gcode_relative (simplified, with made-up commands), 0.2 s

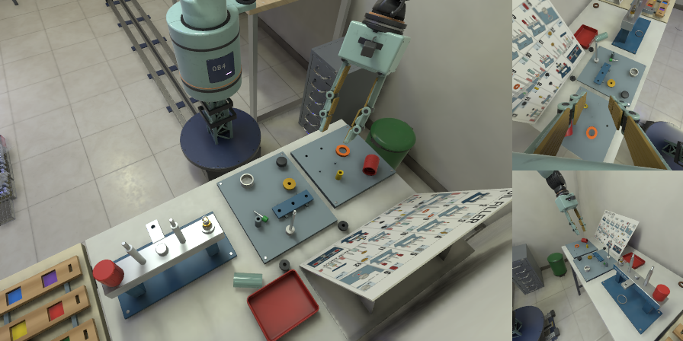R 789 34 190, 21 -40 -89, -93 -36 -6, 59. Base. Camera 1126 -412 764, -48 28 -83, 50 86 0

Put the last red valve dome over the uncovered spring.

G91 G1 X4.0 Y41.6 Z-18.0 A-1.4 B0.3 C4.4 S58.6
